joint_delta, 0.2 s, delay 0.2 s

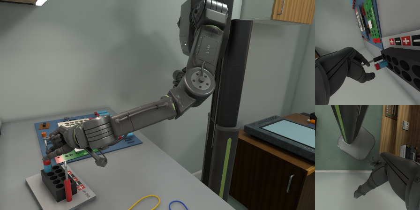R joints -58 10 -3 132 3 -72 -74, 87 -249 864, -5 -60 -80, 10 79 -60, 81, tips 13 -10 103, 18 89 104, 3 90 105, -11 90 102, -24 88 86. L joints 14 42 0 56 110 -50 -158, 566 477 959, 85 19 -50, -20 98 3, 13, tips 13 -22 104, 13 -56 106, 6 -38 53, -8 -36 48, -18 -35 43. Torso joints 901. Base. Camera 298 1018 1285, -6 -95 -31, -100 5 3

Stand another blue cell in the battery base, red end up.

R500500500500501500500500t500500500 L414642419757413596876499t500500500i500500500m500503508r500502506l501502505 B500500500
